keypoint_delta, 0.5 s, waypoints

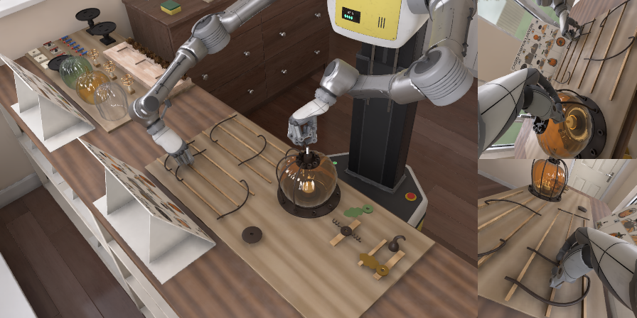R -292 1102 1176, 19 97 15, 62 0 -79, 8, tips 17 34 122, 18 68 124, 7 47 80, -11 44 71. L 100 968 1058, 0 94 -34, 98 6 18, 0, tips 19 -43 122, 20 -59 124, 7 -47 70, -11 -40 65. Base. Camera 1903, -7 69 72, 99 10 0

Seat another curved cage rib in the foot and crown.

Rt500501500i501500500m500500500r500500500 L500511500505500501496500499t502491496i501509495m500500500r500500500 B500500500
